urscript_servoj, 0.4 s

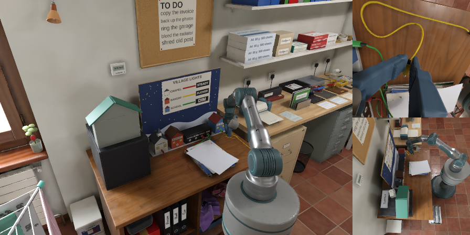R joints 16 62 66 -4 62 -105, 660 -193 76, -18 -1 -98, -98 -2 18, 10. Torso joints 191. Base. Camera -660 642 1106, 82 -26 -50, -31 -95 -1
servoj([0.2766, 1.0828, 1.1490, -0.0627, 1.0776, -1.8378])
rq_move(228)
set_torso([0.191])
set_base([0.000, 0.000, 0.0000])

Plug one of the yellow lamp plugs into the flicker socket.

servoj([0.1867, 1.1498, 0.9821, 0.0298, 1.1571, -1.4413])
rq_move(234)
set_base([0.000, 0.000, -0.0002])
